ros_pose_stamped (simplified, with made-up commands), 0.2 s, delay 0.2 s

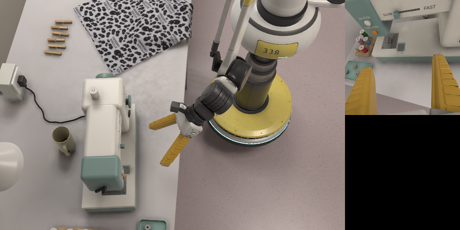R 585 -387 165, 35 -66 -67, -92 -38 -11, 111. Camera 1058 -271 1321, -45 -6 -89, -10 99 -2
pose: {position: {x: 0.5853, y: -0.3872, z: 0.1650}, orientation: {x: 0.746, y: -0.526, z: 0.364, w: 0.185}}
gripper: {position: 0.1105}

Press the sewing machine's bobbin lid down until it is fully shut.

finished: true
